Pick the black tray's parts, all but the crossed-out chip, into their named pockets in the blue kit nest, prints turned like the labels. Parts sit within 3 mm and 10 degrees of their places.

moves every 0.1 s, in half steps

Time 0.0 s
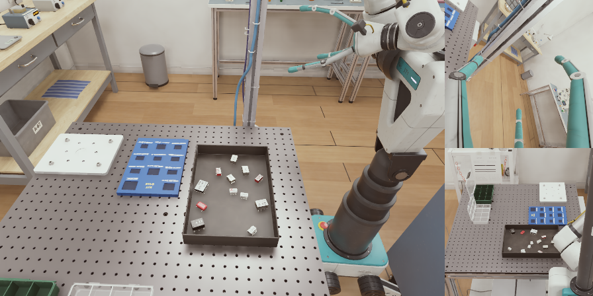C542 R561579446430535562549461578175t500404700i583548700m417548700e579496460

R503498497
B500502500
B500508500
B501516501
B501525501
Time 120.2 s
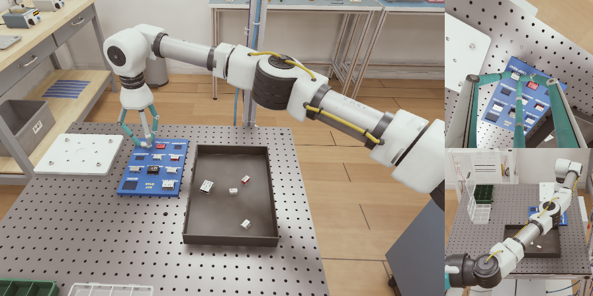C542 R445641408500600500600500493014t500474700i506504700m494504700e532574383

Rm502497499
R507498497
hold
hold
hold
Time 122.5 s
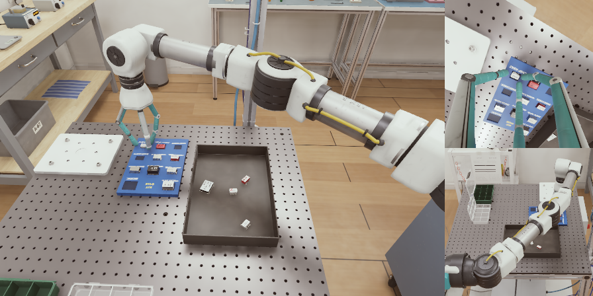C542 R445641408500600500599500489026t500466700i511507699m490507699e531574383

Rt500499500
Rt500501500m499500500
hold
R505496497
R505488497t500501500
R505476495m499500500
R510462492501500504500i501500500
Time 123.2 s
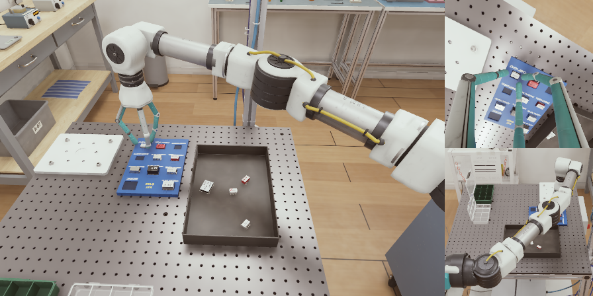C542 R445638408500600500599500489027t500467700i511507699m489507699e531573383

R517452487505496507500
R529452478507492514500
R542458468510488519500
R550466459511484523500e601496581
R562476448513480525500e610498577
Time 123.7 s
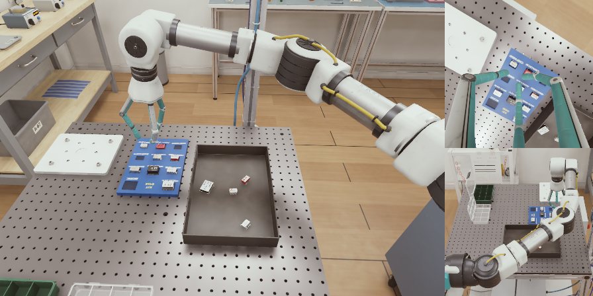C542 R451630404487599507599513497027t500467700i512507699m489507699e547570397

R573486436515476528500e617508572
R586492424517472526500
R596498416520468523500
R599500409519466516500
R602498407516464510500
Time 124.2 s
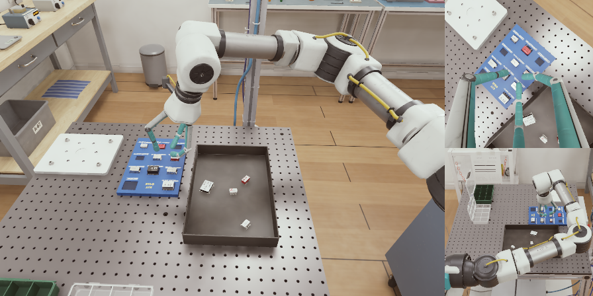C542 R468629388467593516593529522027t500467700i512507699m489507699e572573410

R602498407514464501500
R601498409513464495500
R599500411512464492500
R599498411510464490500
R598496413509464486500
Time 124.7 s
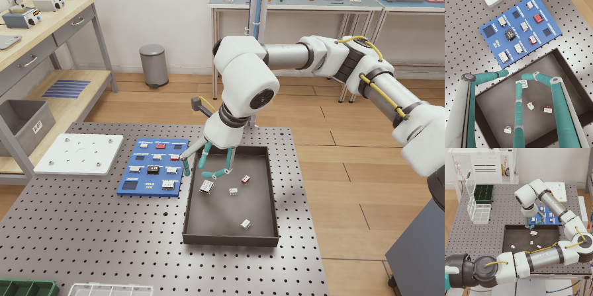C542 R490629368465592516584523549027t500467700i512507699m488507699e582575413

R596496412505464478500e500492500
R594498414500464471500
R592496415494464462500
R585500420491466457500
R572502430487470456500
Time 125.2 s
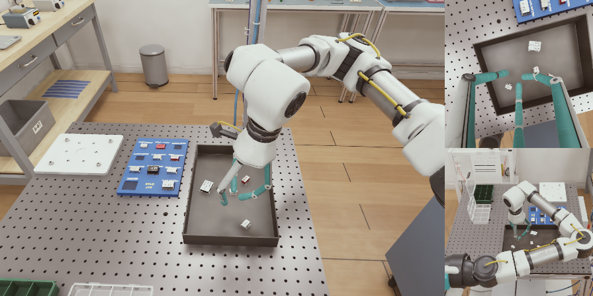C542 R509629351482598508572508569027t500467700i512507699m488507699e578573412

R556506447487476465500
R538508465489484475500
R520510482493492484500
R508510490e502500502
Re505500503
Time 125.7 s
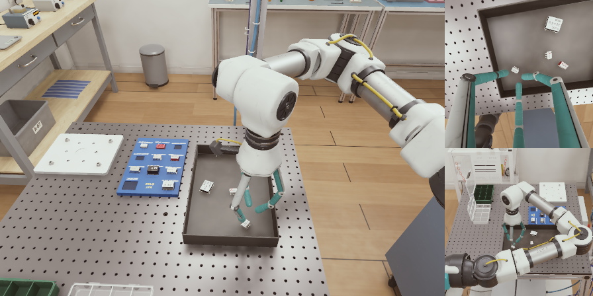C542 R518632344500600500564500577027t500467700i512507699m488507699e574573411

R503500497
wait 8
R500498498
hold
hold
R500498498
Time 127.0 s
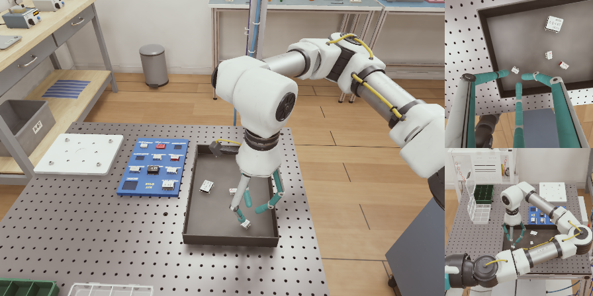C542 R518632344500600500564500576027t500467700i512507699m488507699e574572411

hold
hold
R500506498
R500514498
R500526498
R500534498
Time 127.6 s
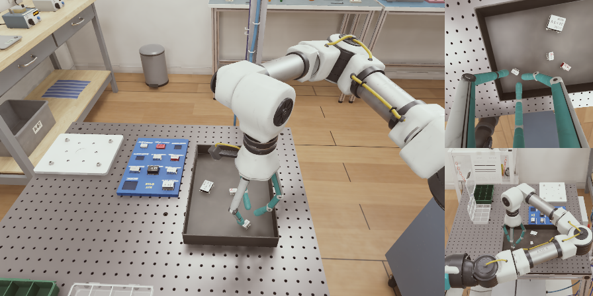C542 R518634344500600500564500576027t500467700i512507699m488507699e574573411

R502540498
R503540497
R503530497
R500516498
R500506498
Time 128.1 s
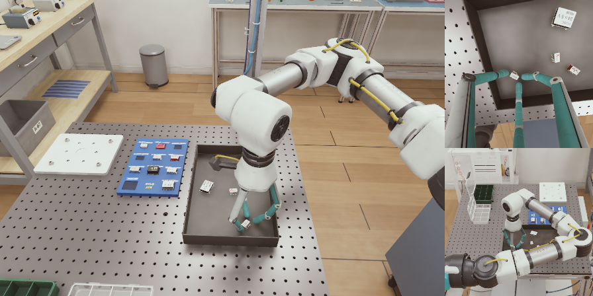C542 R518642344500600500564500576027t500467700i512507699m488507699e574575411

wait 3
Rt500503500i498499501m502499501
hold
Rt500503500
Rt500503500i498499501m502499501
Rt500503500i498498500m502498500
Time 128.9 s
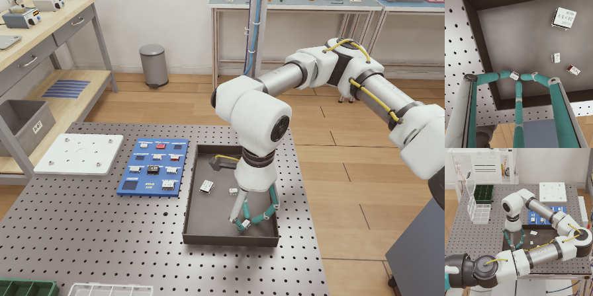C542 R518642344500600500564500576021t500471700i510506701m490506701e574576411

Rt500503500m502498500
Rt500503500i497497499
Rt500503500i496497499m501499500
Ri496497498m501499500
Rt500504499i496497498
